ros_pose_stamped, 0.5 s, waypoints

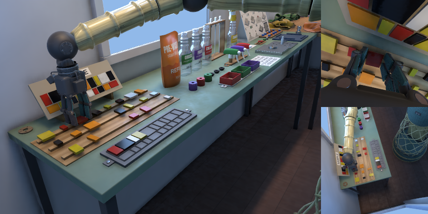R 946 -181 32, 0 0 -100, -55 -84 0, 47. Camera 607 585 414, 8 -90 -43, -100 -5 -7
pose: {position: {x: 0.9465, y: -0.1813, z: 0.0319}, orientation: {x: -0.958, y: 0.286, z: 0.000, w: 0.001}}
gripper: {position: 0.0468}

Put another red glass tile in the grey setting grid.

pose: {position: {x: 0.9437, y: -0.1799, z: 0.0353}, orientation: {x: -0.958, y: 0.286, z: 0.000, w: 0.001}}
gripper: {position: 0.0357}
